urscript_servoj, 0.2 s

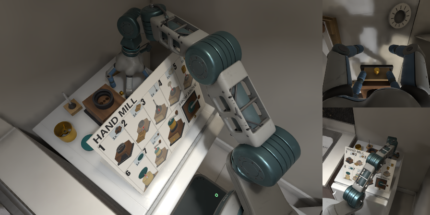R joints 40 -23 52 58 -33 69 -115, 683 -159 52, 2 20 -98, -64 76 14, 97, tips 0 -58 157, 58 0 157, 0 58 158, -58 0 158. Torso joints 576. Base. Camera 335 161 696, 25 -42 -87, -82 -57 5
servoj([0.6958, -0.4045, 0.9157, 1.0067, -0.5750, 1.2044, -2.0114])
rq_move(101)
set_thumb([0.000, -0.058, 0.157])
set_index([0.058, 0.000, 0.157])
set_middle([0.000, 0.058, 0.158])
set_ring([-0.058, 0.000, 0.158])
set_torso([0.576])
set_base([0.000, 0.000, 0.0000])

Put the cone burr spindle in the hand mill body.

servoj([0.6833, -0.4375, 0.8935, 0.9292, -0.4601, 1.3175, -2.0682])
set_index([0.058, 0.000, 0.158])
set_ring([-0.059, 0.000, 0.158])
